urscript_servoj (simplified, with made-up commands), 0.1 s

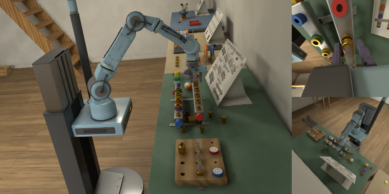R joints -25 33 -19 96 -4 63 -104, 573 109 961, -1 0 -100, 100 -4 -1, 37. Torso joints 488. Base. Camera 538 -1336 1591, -15 89 -44, 99 11 -11
servoj([-0.4376, 0.5812, -0.3353, 1.6757, -0.0680, 1.0930, -1.8075])
rq_move(125)
set_torso([0.488])
set_base([0.000, 0.000, 0.0000])

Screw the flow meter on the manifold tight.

servoj([-0.3616, 0.5713, -0.2391, 1.6752, -0.1258, 1.0860, -2.0696])
